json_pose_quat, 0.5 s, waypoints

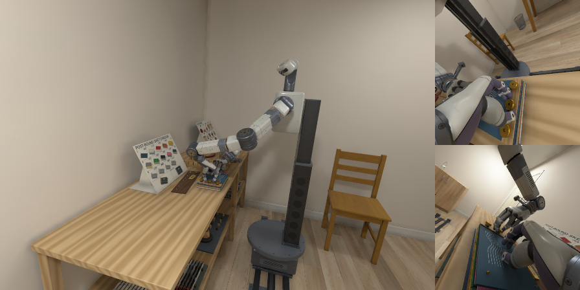R 430 312 50, 13 66 -74, 14 73 67, 8, tips 16 38 122, 24 61 125, 7 61 125, -10 40 66, -21 39 59. L 439 433 56, 0 0 -100, 79 61 0, 28, tips 15 -25 124, 24 -67 126, 7 -69 125, -10 -41 61, -22 -40 56. Base. Camera 41 1583 590, 29 -93 -25, -95 -31 5
{"right": {"position": [0.430, 0.312, 0.050], "rotation": [0.033, 0.089, 0.930, 0.356], "gripper": 0.008, "thumb": [0.016, 0.038, 0.122], "index": [0.024, 0.061, 0.125], "middle": [0.007, 0.061, 0.125], "ring": [-0.010, 0.040, 0.066], "little": [-0.021, 0.039, 0.059]}, "left": {"position": [0.439, 0.433, 0.056], "rotation": [0.001, -0.443, -0.896, -0.002], "gripper": 0.028, "thumb": [0.015, -0.025, 0.124], "index": [0.024, -0.067, 0.126], "middle": [0.007, -0.069, 0.125], "ring": [-0.010, -0.041, 0.061], "little": [-0.022, -0.040, 0.056]}, "base": [0.000, 0.000, 0.000]}

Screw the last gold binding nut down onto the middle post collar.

{"right": {"position": [0.433, 0.309, 0.035], "rotation": [0.033, 0.091, 0.931, 0.351], "gripper": 0.041, "thumb": [0.014, 0.006, 0.126], "index": [0.024, 0.062, 0.125], "little": [-0.021, 0.040, 0.059]}, "left": {"position": [0.441, 0.433, 0.054], "rotation": [0.001, -0.156, -0.988, -0.003], "gripper": 0.027, "thumb": [0.015, -0.026, 0.124], "middle": [0.006, -0.068, 0.125], "ring": [-0.010, -0.041, 0.064], "little": [-0.021, -0.039, 0.059]}}
